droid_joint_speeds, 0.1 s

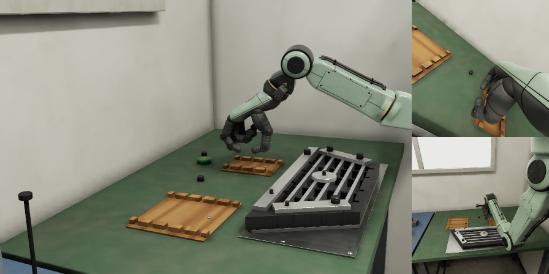R joints -5 14 104 -7 -82 11, 658 46 72, 0 0 -100, 99 -13 0, 13, tips 22 33 128, 23 79 130, 8 52 89, -13 48 80. Torso joints 726. Base. Camera 387 1175 417, 31 -92 -25, -95 -31 -4

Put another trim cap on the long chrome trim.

[0.41, 0.43, -0.64, 0.24, 0.24, -0.35, 0.89, 0.000, 0.000, 0.000, 0.000, 0.000, 0.000, 0.000, 0.000, 0.000, 0.000, 0.000, 0.000, 0.000, 0.000, 0.000, 0.00]
